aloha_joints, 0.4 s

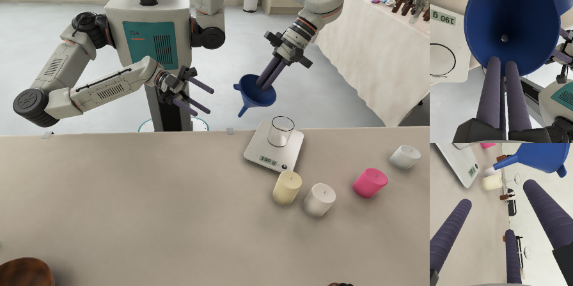R joints 68 24 98 136 -18 72 109, 461 198 158, 62 77 -14, -31 41 86, 86. L joints 165 -7 -45 111 75 -100 -27, 472 371 240, 17 -50 -85, -4 -86 50, 12. Torso joints 532. Camera 1041 182 603, -68 7 -73, 6 100 3
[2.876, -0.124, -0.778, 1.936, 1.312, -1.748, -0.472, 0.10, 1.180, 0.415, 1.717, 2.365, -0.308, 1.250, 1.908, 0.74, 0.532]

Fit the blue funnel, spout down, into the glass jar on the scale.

[2.826, -0.160, -0.979, 1.970, 1.277, -1.556, -0.847, 0.00, 1.181, 0.490, 1.721, 2.475, -0.314, 1.294, 1.902, 1.00, 0.531]
